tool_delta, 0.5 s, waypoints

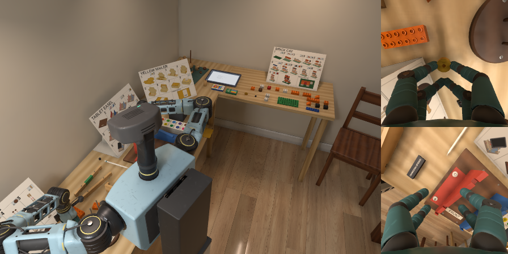R -243 1021 1106, -5 100 -3, -30 1 95, 57, tips 19 -36 131, 19 36 131, -19 36 131, -19 -36 131. L -530 1155 685, -1 100 0, 79 1 -61, 19, tips 19 16 130, 19 -19 131, -19 -5 130, -19 5 130. Base. Camera 1212, 1 64 77, 100 -1 0

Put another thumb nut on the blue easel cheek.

R484529519497493549501t500500500i500500500m500500500r500500500 L433519344499500500486t500472485i500543471m500536469r500463469 B500500500
